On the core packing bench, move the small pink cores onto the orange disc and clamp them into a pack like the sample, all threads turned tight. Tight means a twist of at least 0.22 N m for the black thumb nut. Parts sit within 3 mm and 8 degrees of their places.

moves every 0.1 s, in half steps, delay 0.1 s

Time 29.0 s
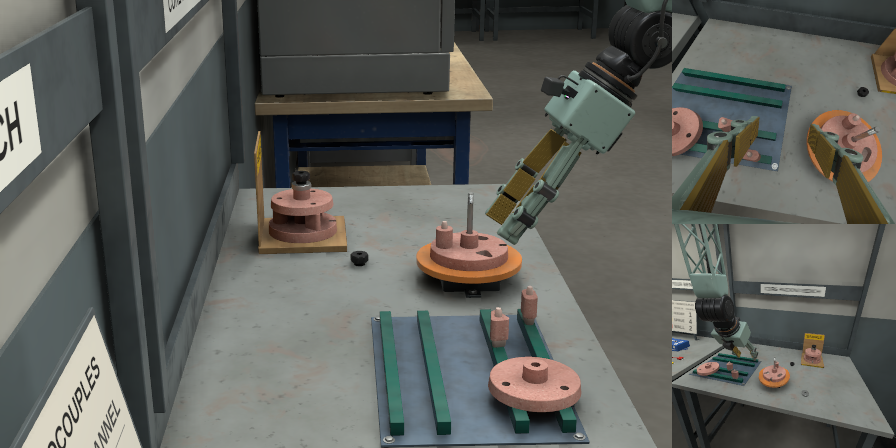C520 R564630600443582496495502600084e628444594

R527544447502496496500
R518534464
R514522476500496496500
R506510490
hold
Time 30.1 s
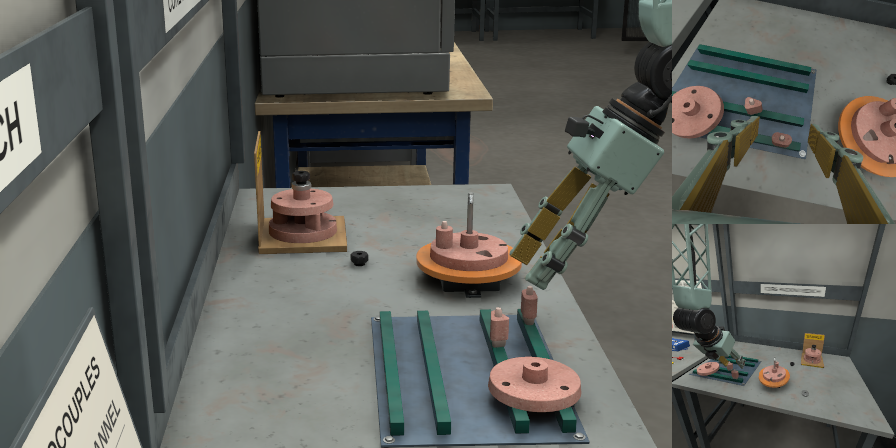C520 R571640586446584496493500600084e617451589

hold
hold
R501514502500502500475
R501528502
R498542501
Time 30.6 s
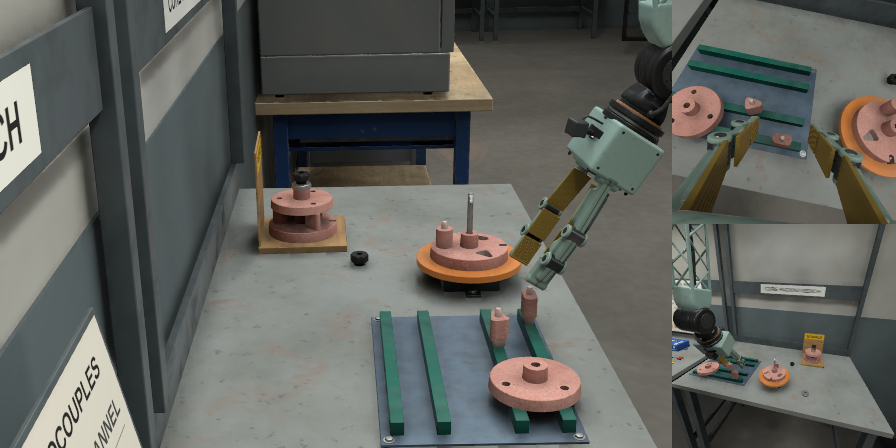C520 R571642586446584497494500600084e615454590

R500544500
R500538500
R500528500
R502518499
R500510500
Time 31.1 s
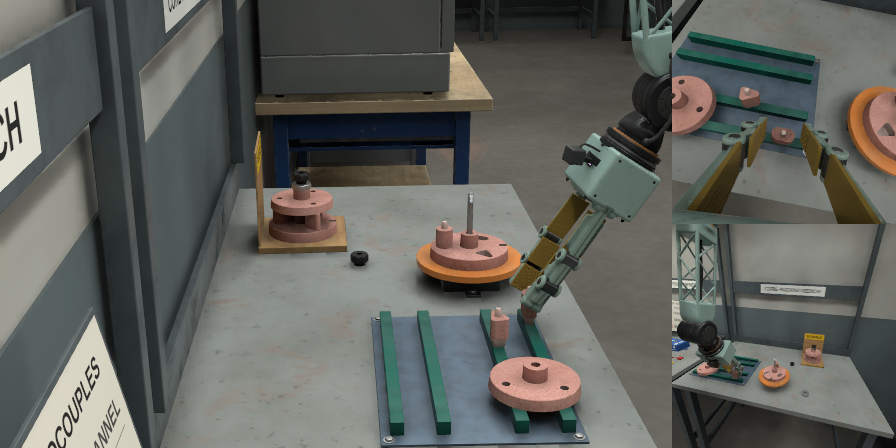C520 R571652586446584497493500600059e609463594

R500504500
hold
R500502500498500501468
hold
R503500501500500500500
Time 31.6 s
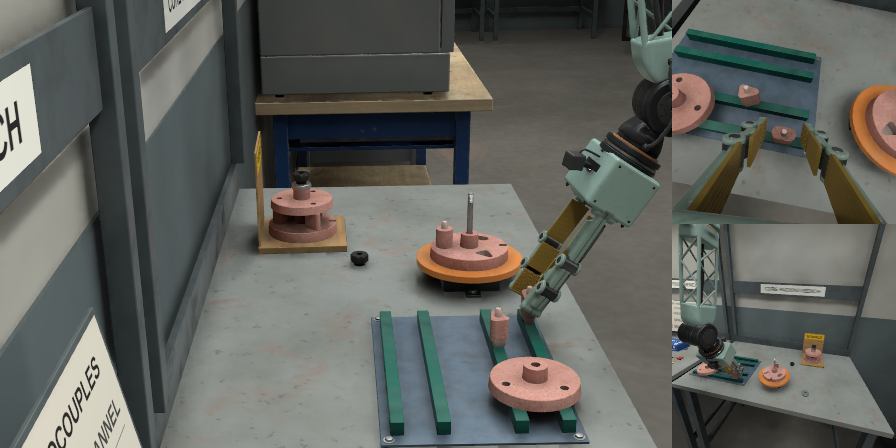C520 R571653587446584496494500600059e608464594

R502500499
hold
hold
hold
hold
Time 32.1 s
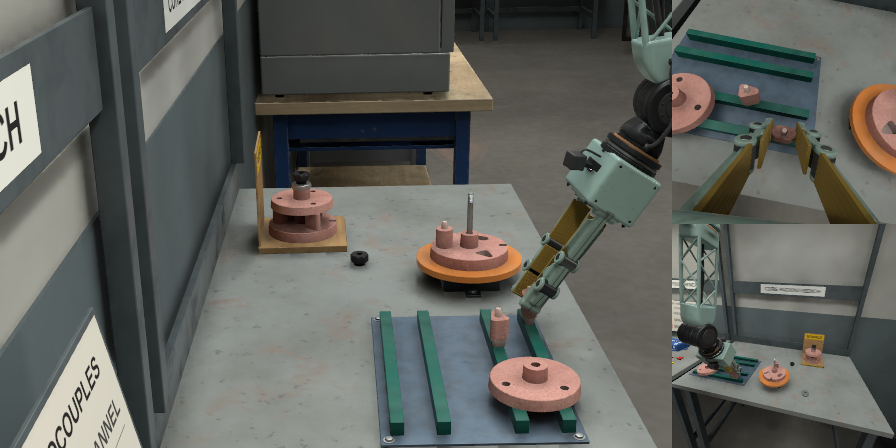C520 R571653587446584496494500600037e608464594

R499474503498498501500
R498444508497498502500
R499414514493494504500
R496402521492490507500
R494402529492486510500
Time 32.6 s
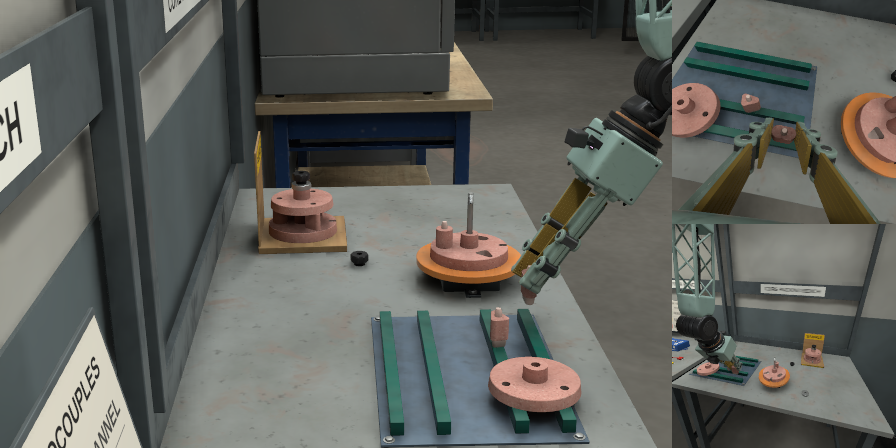C520 R571639589444583493491502600037e622449594

R493406532493484511500
R492416537493484511500
R491420540493484511500
R492424546495482512500
R491430552495480512500
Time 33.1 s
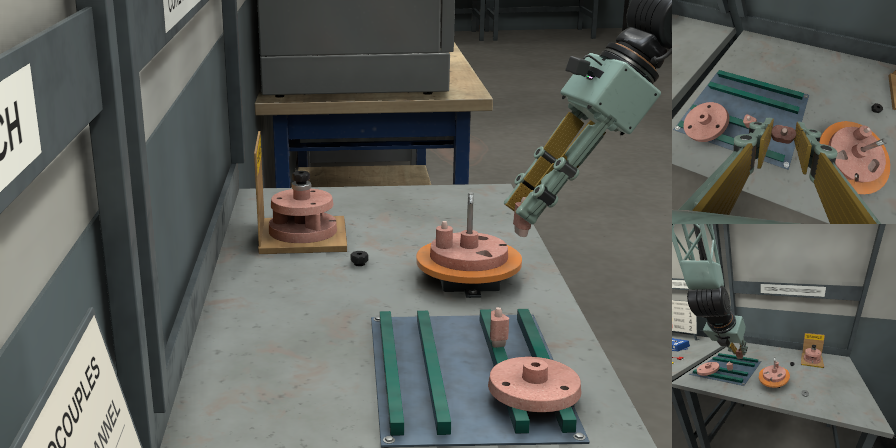C520 R569616598439577481477506597037e643434598

R486432564496478516500
R484436576497476518500
R485448590498472517500
R484466595501470513500
R481494599503468510500
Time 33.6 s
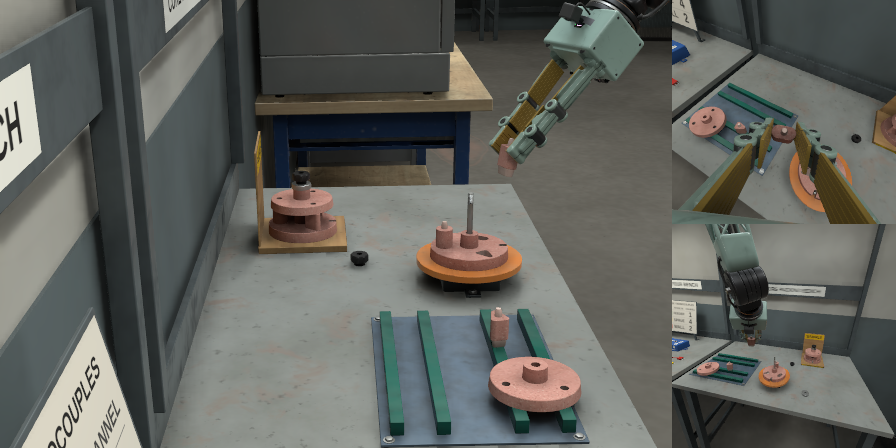C520 R565599617437570466454503589037e654435611

R483520598505468504500
R484544588509468499500
R485562574511468496500
R488578558513470495500
R490588550514470492500
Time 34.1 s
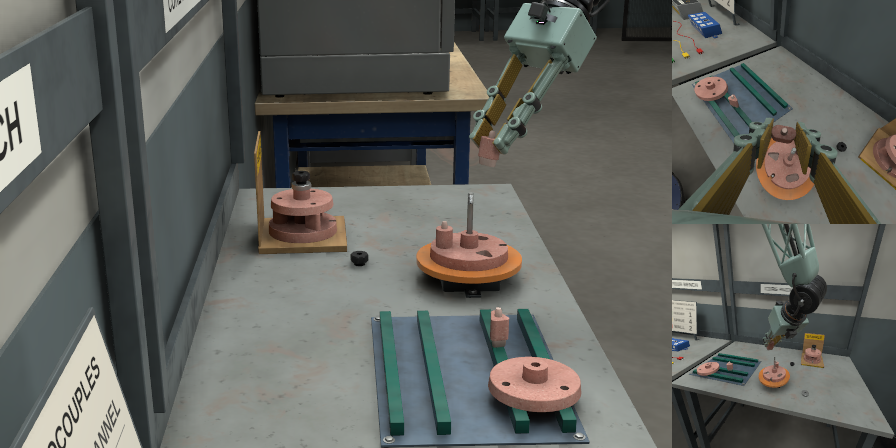C520 R562608640452572450428500569037e646455629

R491596540516472491500
R491600533517472490500
R494592522516476491500
R496578514514484492500
R498556508511490496500
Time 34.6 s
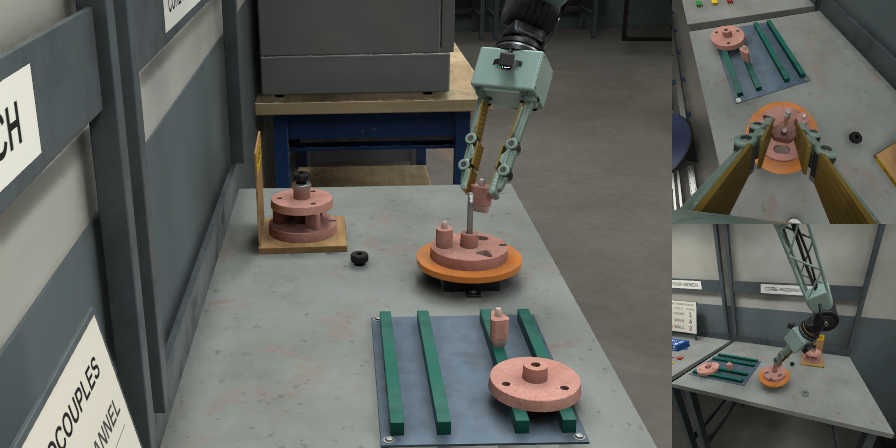C520 R560631649471580448413500549037e635473636

R498536504510494497500
R498518501
hold
hold
hold
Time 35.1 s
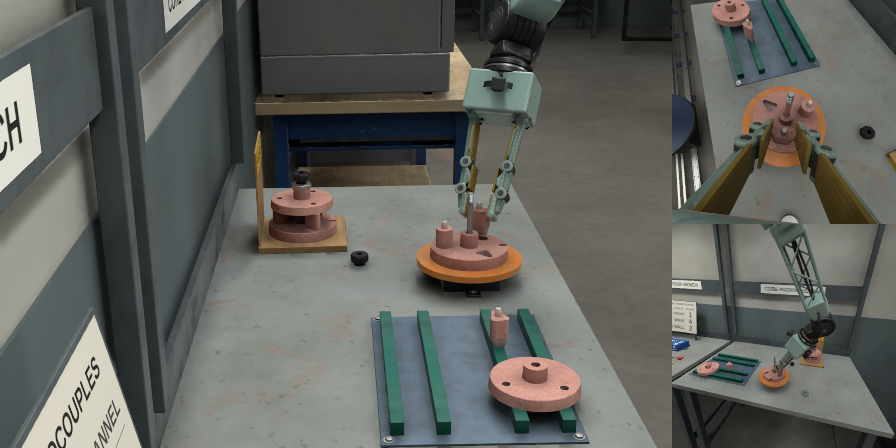C520 R560640651476584451410500544037e630478636

R500502500
R500504500500498500500
R501504502
R501508502
R500510500
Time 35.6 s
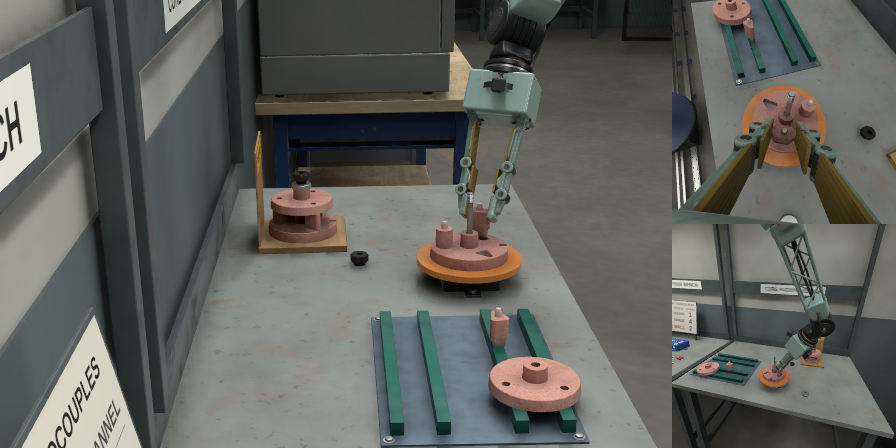C520 R560641651476584451410500544037e630479637

R500510500
R500510500
R500510500
R500510500
R502510499
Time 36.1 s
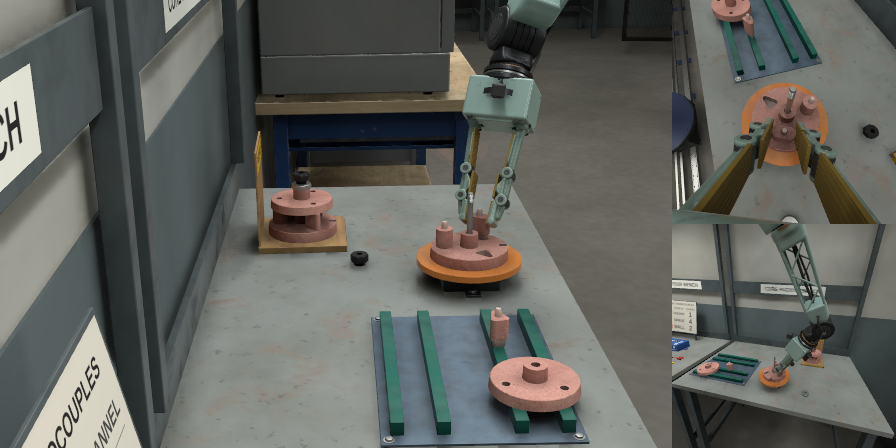C520 R560644651476584451410500544037e629481637

R502510499
hold
hold
R500502500500500500510
hold
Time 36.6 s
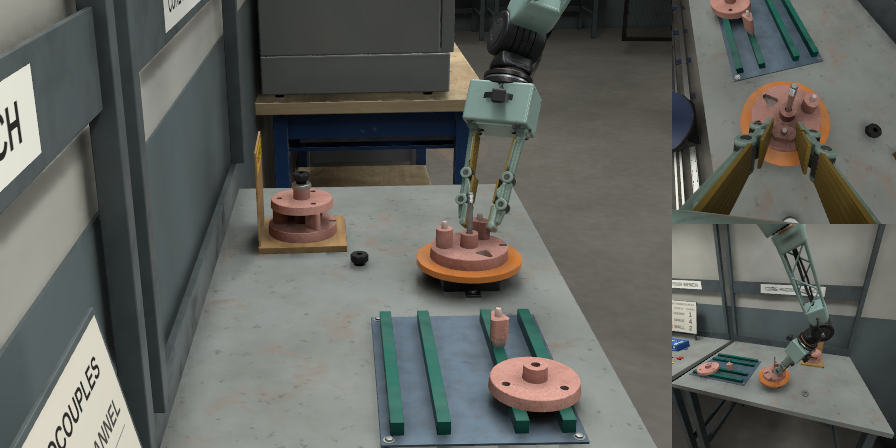C520 R560645651476584451410500544037e629482638

hold
hold
hold
hold
R500472500
R500444500
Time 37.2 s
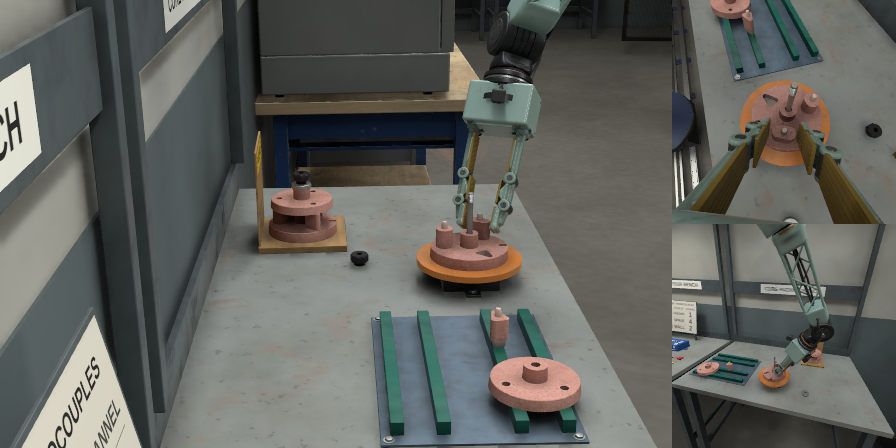C520 R560644651476584451410500544047e630481637

R500416500
R499408494
R496416465497496499500
R496436430495492499500
R493464409494490497500
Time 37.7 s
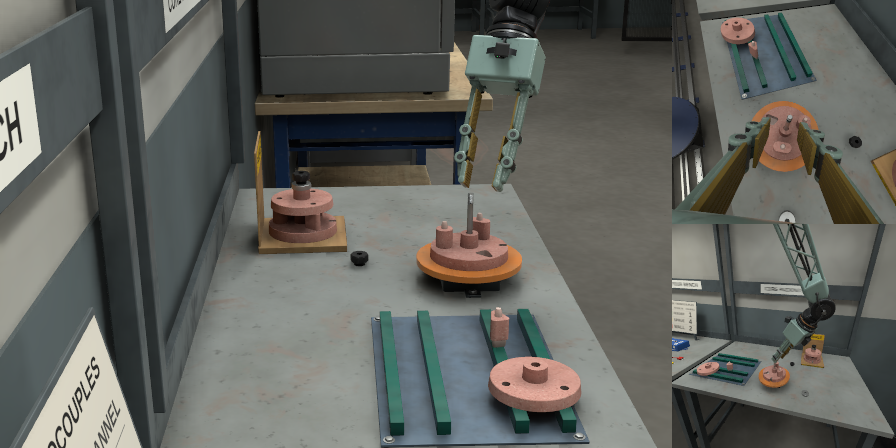C520 R560623646476584451410500543047e634467630

R494480399493488500500
R493494397491488501500
R492502396491488501537
R494508395493488500500
R494512395494490501500
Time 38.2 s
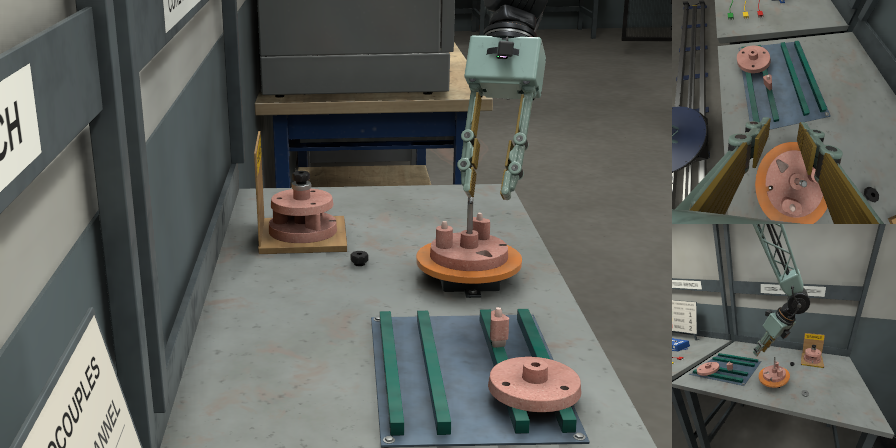C520 R558620618481581445406501534050e630459618

R495518396494488501500
R494524399494488501500
R494528399494488501500
R495532401495488503500
R495538404497488502500
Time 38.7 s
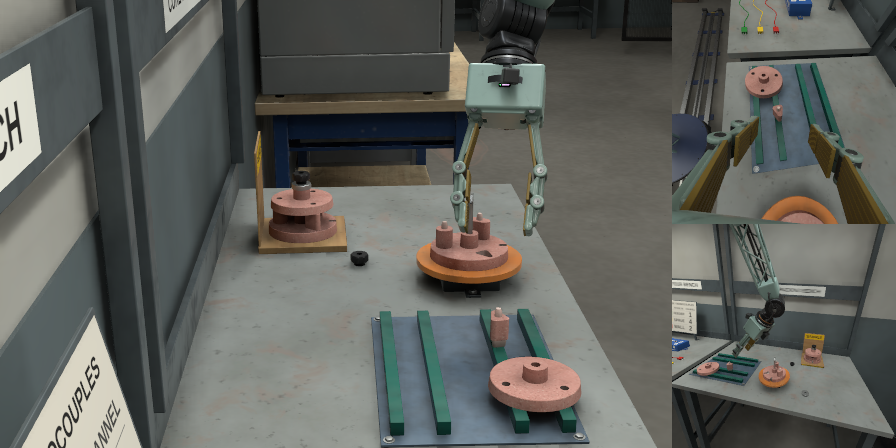C520 R557627588487579440403501523084e619459604

R495544408497488502500
R495546424497490502500
R498546441498492501500
R498536462498496501500
R500526477
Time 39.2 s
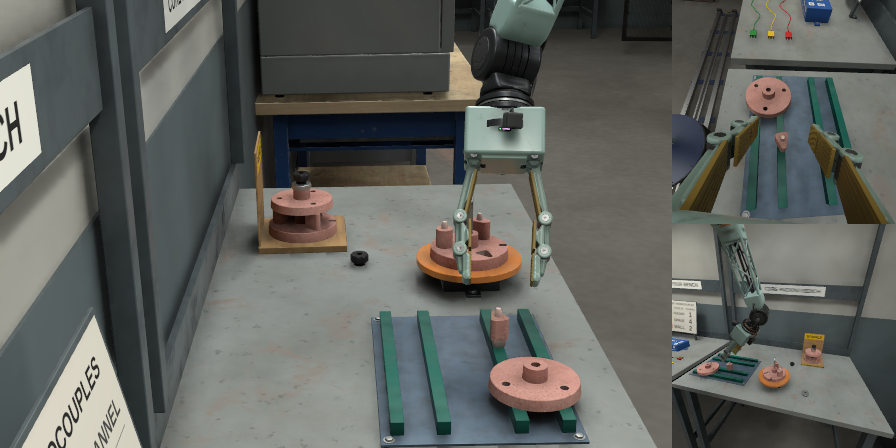C520 R556639569492578438401501514084e608466596

R499514491
hold
hold
hold
hold
R500514500500498500462
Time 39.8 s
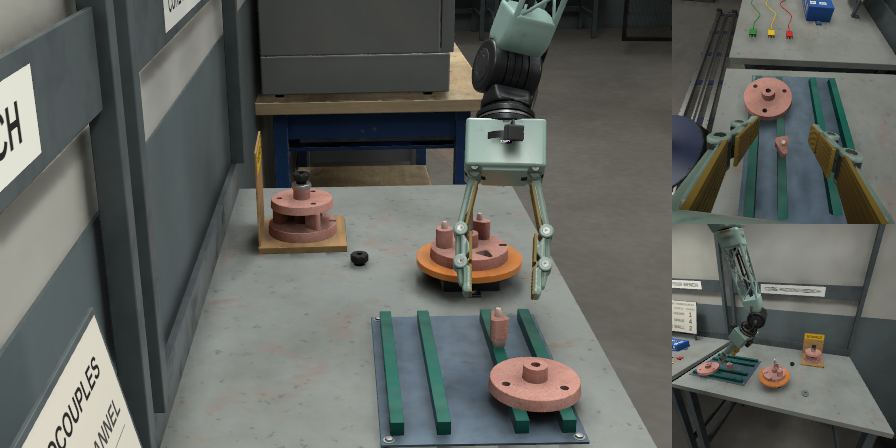C520 R556640568491578438401500514084e607467596

R500528500
R498542501
R501544502
R501536502
R500528500
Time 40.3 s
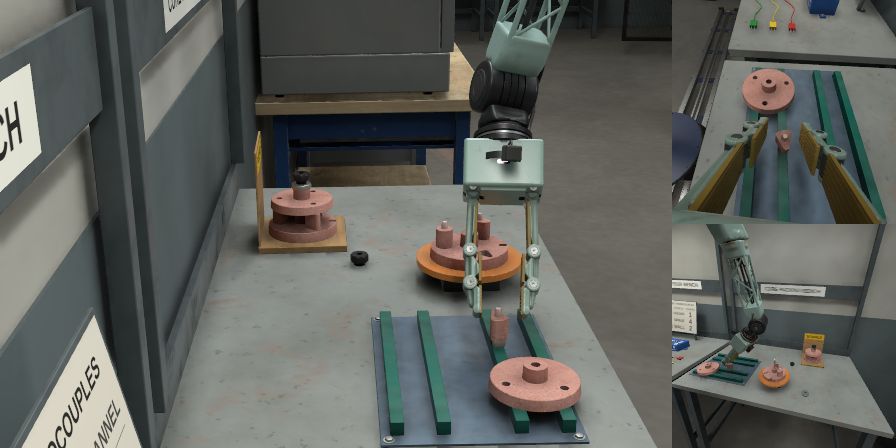C520 R556649568492578437401500513047e603474598

R500518500
R500512500
R500506500
hold
hold
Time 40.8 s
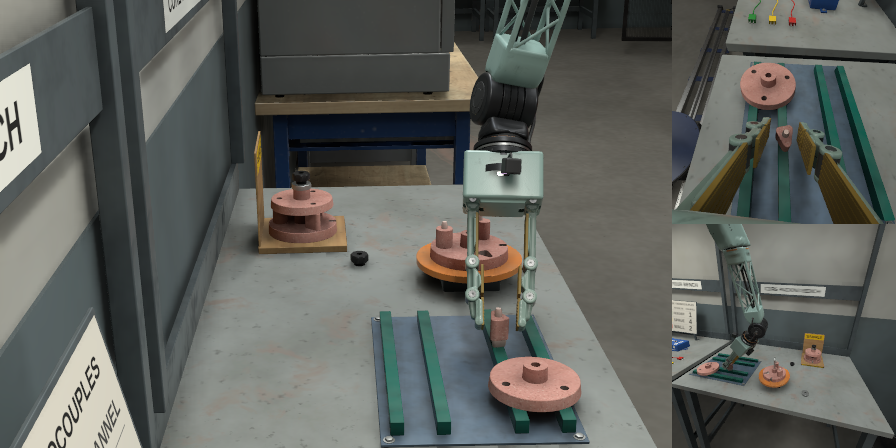C520 R556653568492578438401500514046e601478599

R500500500500500500468
hold
hold
hold
hold
hold
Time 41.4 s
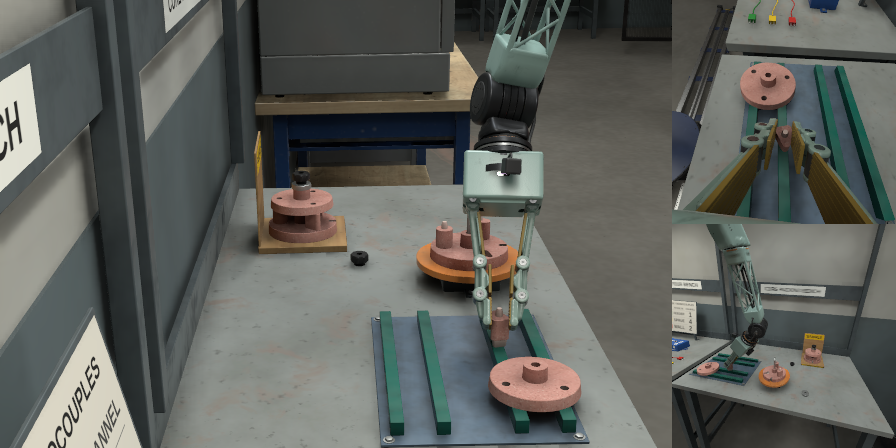C520 R556653568492578438401500514023e601478599

hold
hold
R499490503504494502500
R501480506506486503500
R503480512509478504500
R500486516513470506500
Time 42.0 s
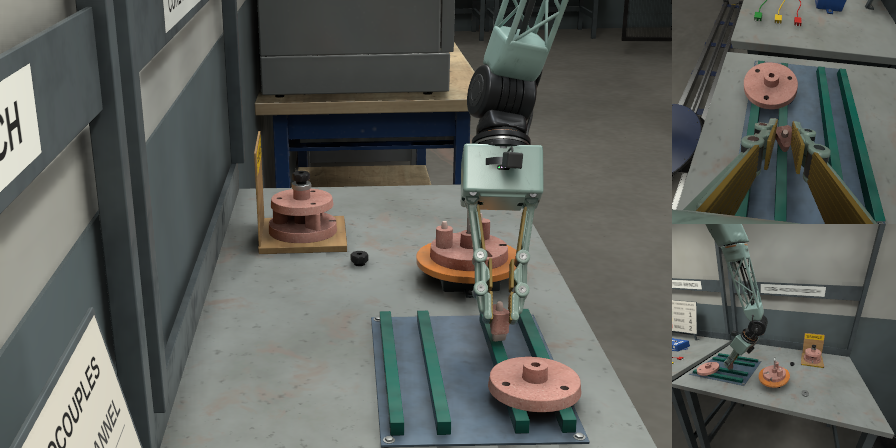C520 R556650570495580440400497504023e603474597

R501490518513466506500
R501490518515466505500
R500492521516466504500
R500492521517466506500
R500492521516464504500
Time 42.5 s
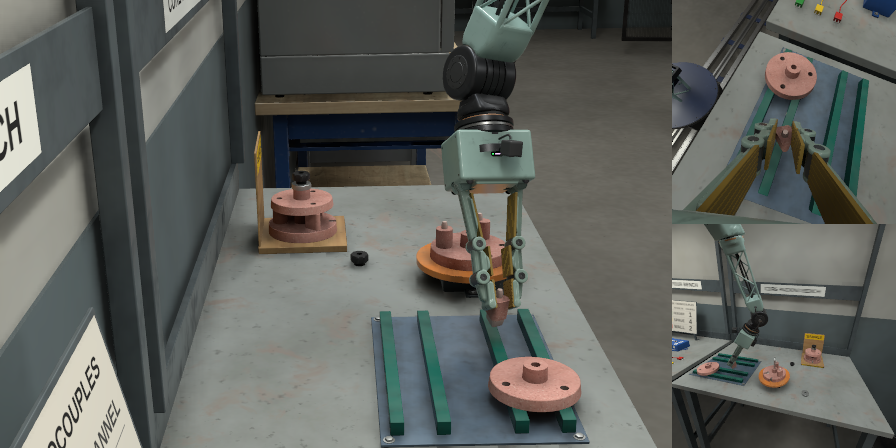C520 R556647575507587451404492472023e602470591

R502492520516464504500
R499492519515466503500
R501492518515466503500
R500494521515464503500
R501494522515464503500
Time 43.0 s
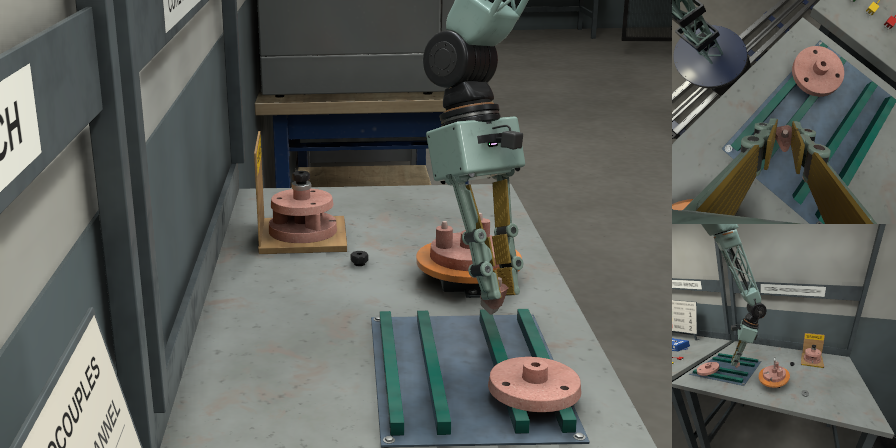C520 R557645580516593466419493442023e601467584

R501492522515466503500
R500492521516466500500
R500494521516464500500
R499494519516464500500
R502494520515464498500
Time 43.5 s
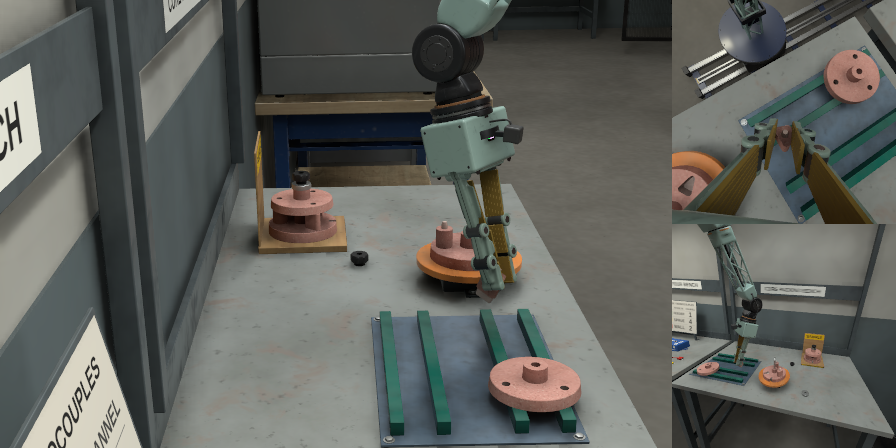C520 R557644586523596484442500419023e600465577

R503492521515464498500
R500494521515464498500
R500494521514464496500
R499494522514464496500
R499494522514464496500
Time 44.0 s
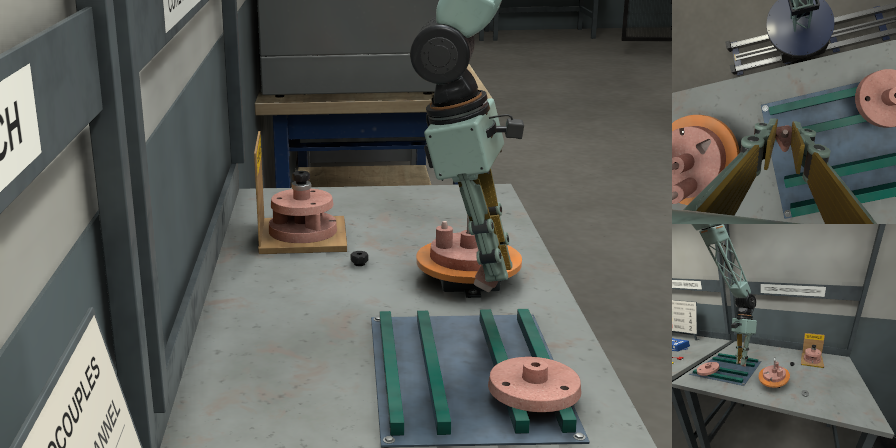C520 R557642591526596501468509406023e599463571

R501494522514464496500
R501494522513464495500
R503494521512464493500
R503494521512464493500
R501494522512464493500
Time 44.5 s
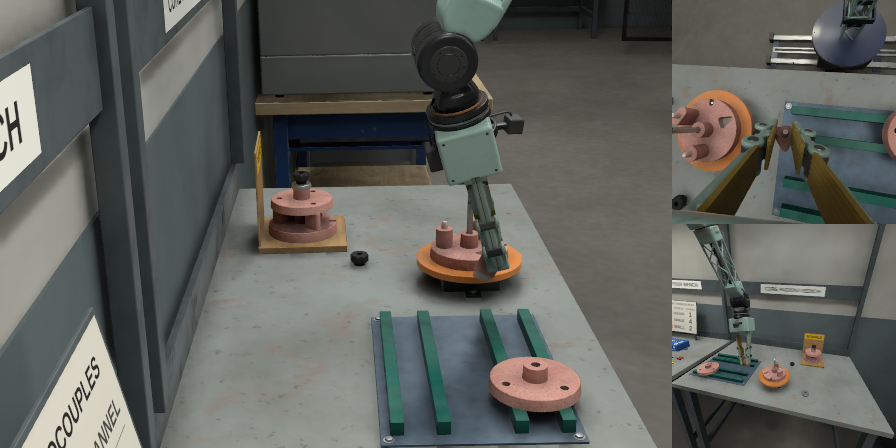C520 R558640598527594521505520402023e598462564

R500494523510464494500
R500494521510464494500
R501496522510464494500
R501496522511464491500
R501496522510466489500
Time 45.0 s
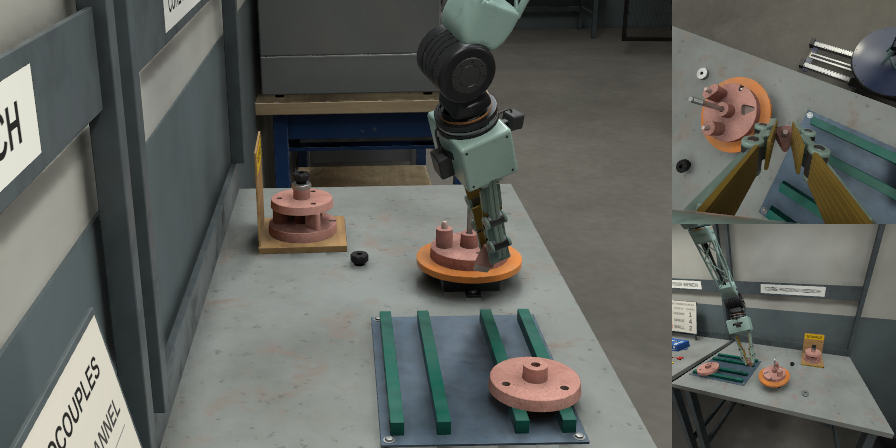C520 R558639604523591535535526410023e598461561

R501496522510466489500
R501494522508464490500
R501494522508464490500
R501496522508466490500
R501498525508466490500
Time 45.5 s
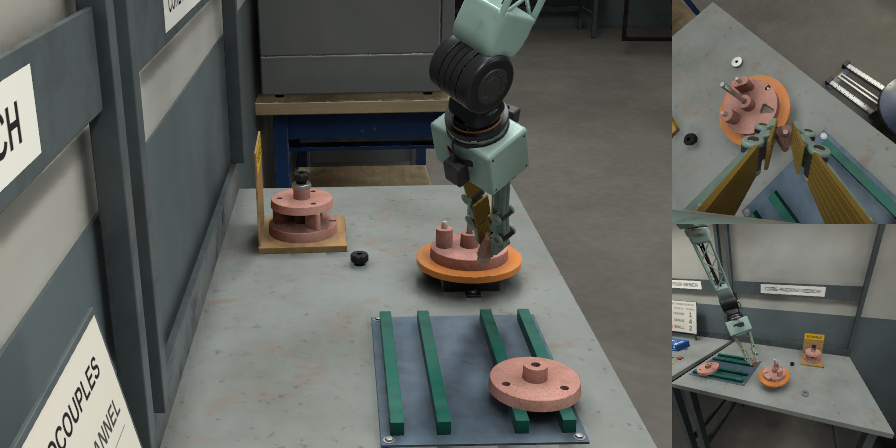C520 R558638610517586548565527429023e597461558

R502498524507466489500
R502496524507466489500
R502496524507466489500
R501498525505466488500
R501500525505466488500
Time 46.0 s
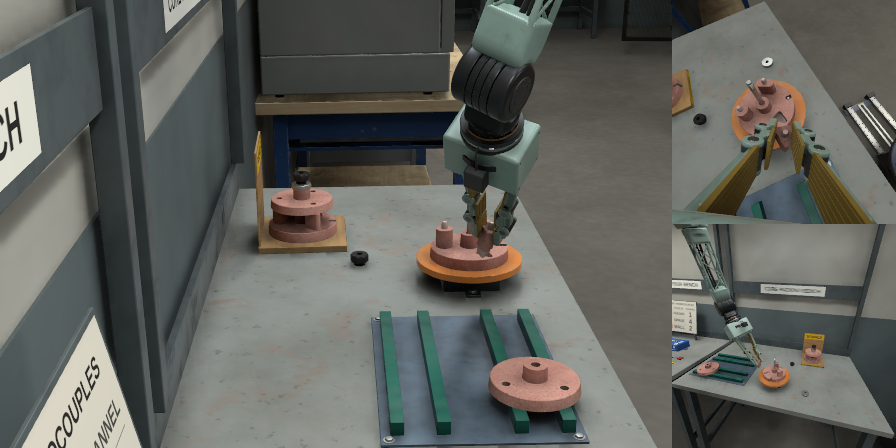C520 R558637617509582557587522455023e598460558

R501500525505466488500
R501500525505466488500
R503500526505466488500
R502502527505466488500
R501504525505466488500
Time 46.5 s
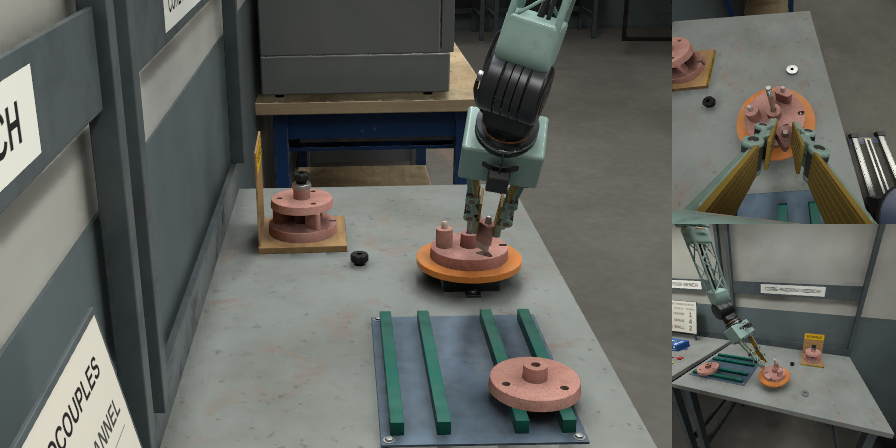C520 R559637624499579561598511486023e599460562

R501508525505466488500
R501508522504470491500
R501508518502474492500
R500506512501482495500
R501506506500488496500
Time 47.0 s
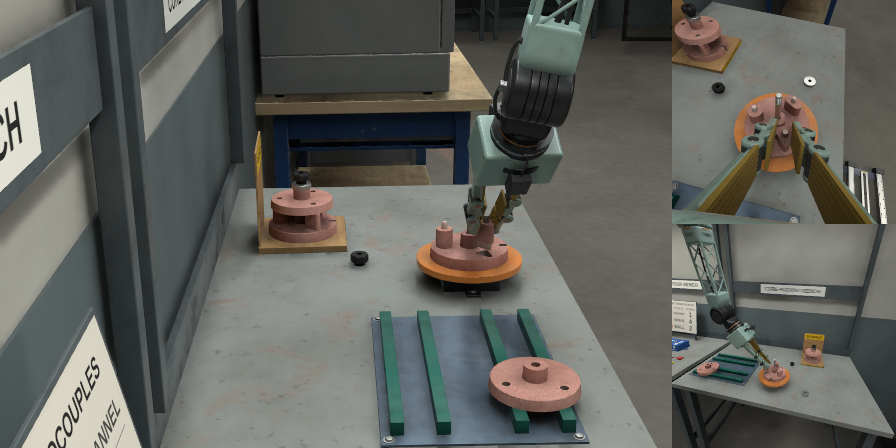C520 R559640630489578562599501515023e600461568

hold
hold
hold
R498502501
R498504501501498502500
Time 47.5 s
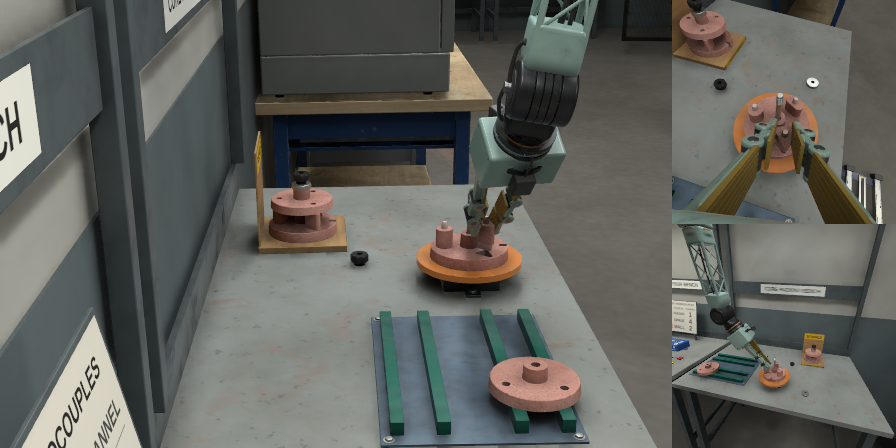C520 R559640630489578562598500518023e600461568

R500506500
R502506499
R500508500
R498508501
R498508501
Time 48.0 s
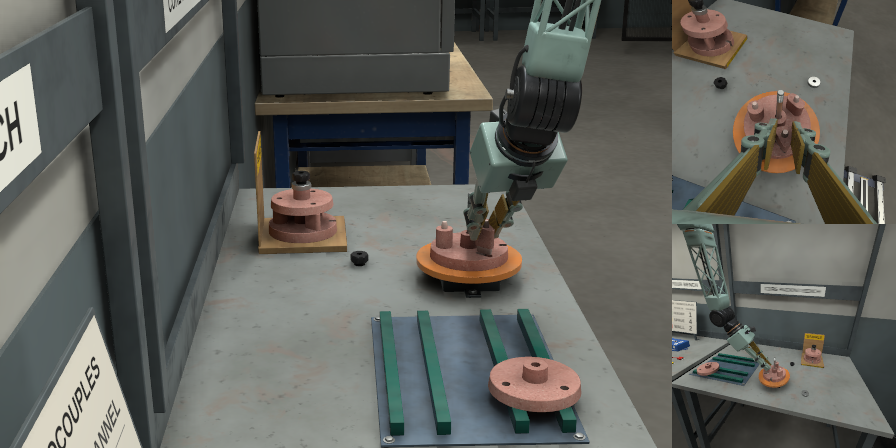C520 R559642630488578562598501519023e599463569

R500508500
R500508500
R502508499
R502510499
R500510500
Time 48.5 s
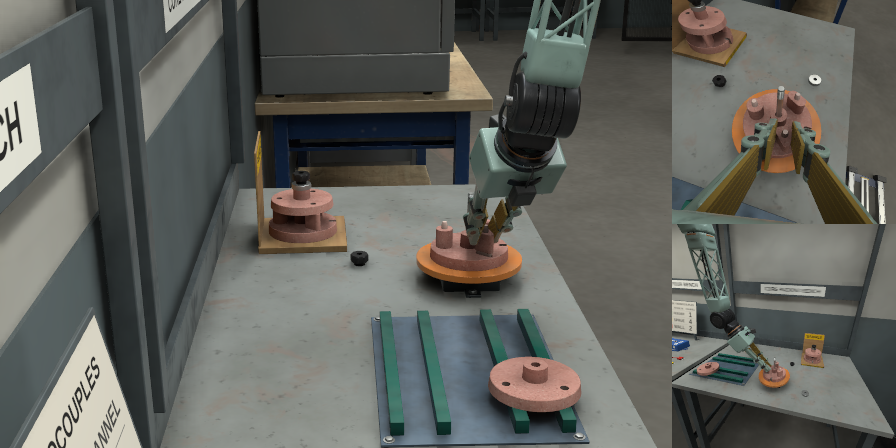C520 R559645630488578562598501519023e598465569

hold
R500502500
hold
hold
hold
R501500502500496500500
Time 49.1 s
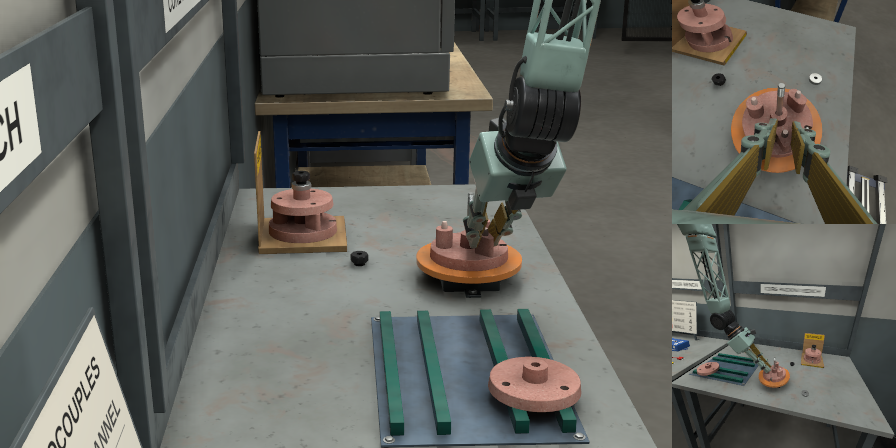C520 R559645630488578562598501519023e597465569

R503500501500494500500
R503500501500496500500
R500500500500498500510
hold
hold
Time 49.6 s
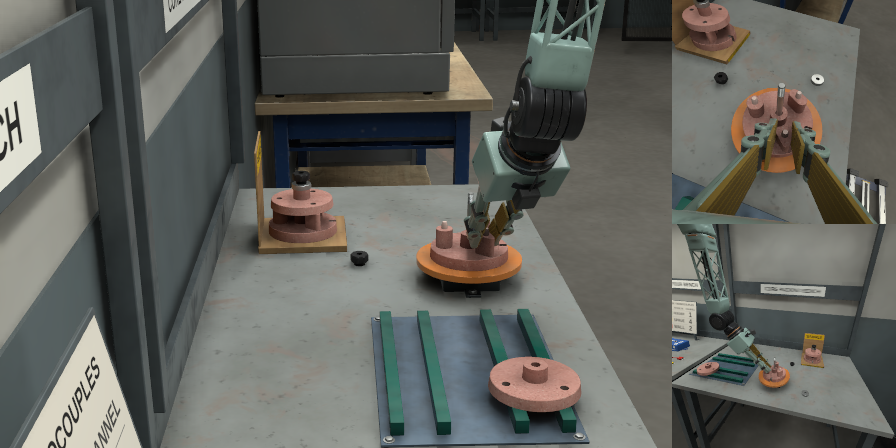C520 R559645630486578561598501522023e598465570

hold
hold
hold
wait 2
R501476497
R501450490499498498500
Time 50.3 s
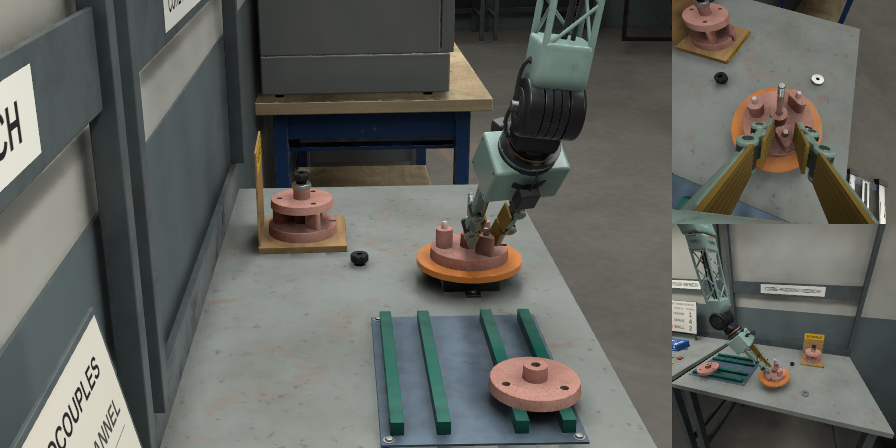C520 R559644630486577562598501522034e599464570

R504432463499492498500
R502434436500484496500
R502448416500480496500
R503466406499478494500
R504484400499474494500
